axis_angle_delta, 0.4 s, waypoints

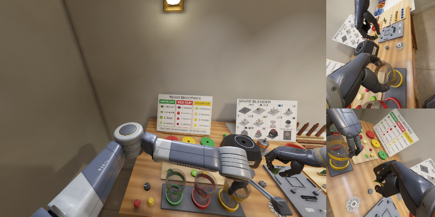R 423 -427 177, -1 0 -100, 82 57 -1, 17, tips 15 29 124, 24 60 125, 6 62 125, -10 41 63, -21 39 57. L 361 -256 149, 0 0 -100, -57 82 0, 71, tips 15 -6 125, 23 -92 126, 6 -92 125, -10 -43 55, -22 -42 51. Base. Camera 124 6 615, 86 8 -50, 9 -100 0

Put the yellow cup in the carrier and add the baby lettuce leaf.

right position: 0.0 0.0 0.0; gripper: 1.4; thumb: 0.0 0.2 0.0; index: 0.0 0.0 0.0; middle: 0.0 -0.1 0.0; ring: 0.0 0.0 0.0; little: 0.0 0.0 0.0
left position: 0.0 -0.1 0.2; rotation: -0.84 -0.26 0.47 0.1; gripper: 7.6; thumb: 0.0 0.3 0.0; index: 0.0 -0.4 0.0; middle: 0.0 -0.3 0.0; ring: 0.0 0.1 0.0; little: 0.1 0.1 0.1
base: 0.0 0.0 0.0
